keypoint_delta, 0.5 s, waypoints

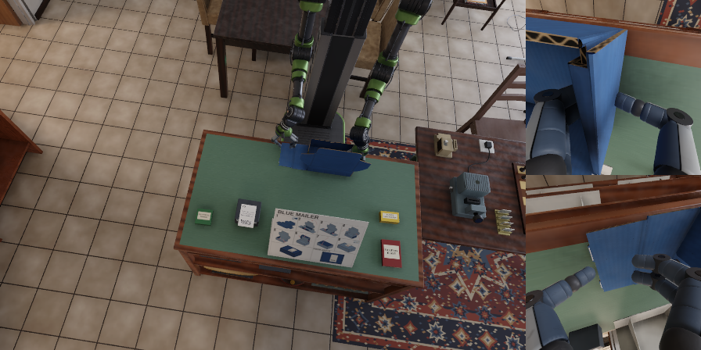R 217 1766 1009, 18 93 -32, 97 -23 -11, 44, tips 0 -31 130, 12 30 131, -12 30 131. L 580 1788 935, -24 96 -13, 96 22 -14, 2, tips 0 8 124, 12 -11 128, -12 -11 129. Base. Camera 1797, 5 90 43, 100 -5 0

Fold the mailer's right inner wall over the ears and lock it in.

R499523487505499502497502505t500500500i500500500m500500500 L499510502497499500505501499t500487493i500514494m500515493 B500500500
